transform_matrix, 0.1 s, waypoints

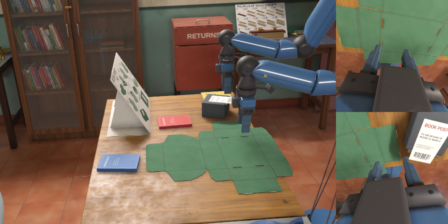R 544 -277 165, 0 9 -100, 0 -100 -9, 50. L 542 81 163, 0 -9 -100, 0 -100 9, 50. Base. Camera 833 1340 788, -2 -91 -41, -100 3 -4
right matrix: 1.000 0.003 -0.002 0.544 0.003 -0.996 0.086 -0.277 -0.001 -0.086 -0.996 0.165; gripper: 0.050
left matrix: 1.000 0.001 0.001 0.542 0.002 -0.996 -0.087 0.081 0.001 0.087 -0.996 0.163; gripper: 0.050
base: 0.000 0.000 0.000

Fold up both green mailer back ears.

right matrix: 1.000 0.003 0.000 0.542 0.003 -0.996 0.088 -0.280 0.000 -0.088 -0.996 0.165
left matrix: 1.000 0.002 0.000 0.540 0.002 -0.997 -0.082 0.079 0.000 0.082 -0.997 0.164
base: 0.026 0.055 0.019
